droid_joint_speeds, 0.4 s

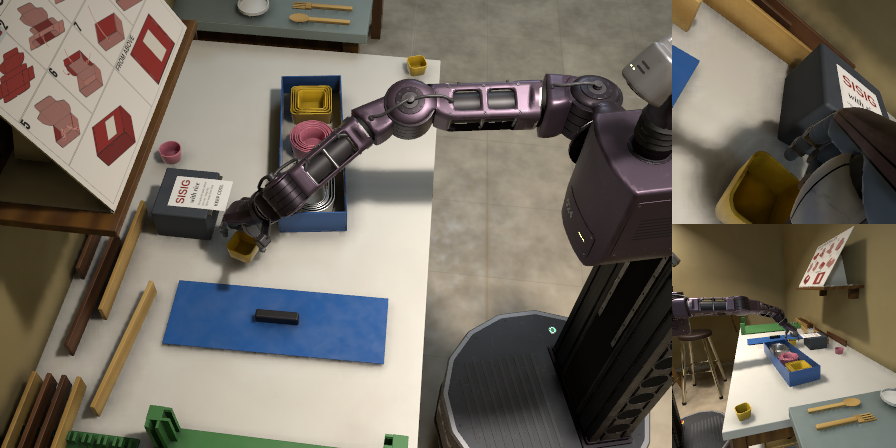R joints 90 15 -115 48 69 -60 79, 695 -161 39, -1 -1 -100, 84 -55 0, 48, tips 13 -2 105, 13 81 106, 5 37 62, -9 34 55, -19 34 49. Torso joints 591. Base. Camera 636 701 1196, -9 -60 -79, -99 14 0

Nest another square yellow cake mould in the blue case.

[-0.02, -0.01, 0.00, -0.02, -0.01, 0.01, 0.00, 0.41, 0.000, 0.000, 0.000, 0.000, 0.000, 0.000, 0.000, 0.000, 0.000, 0.000, 0.000, 0.000, 0.000, 0.000, 0.000, 0.000, 0.000, 0.000, 0.000]
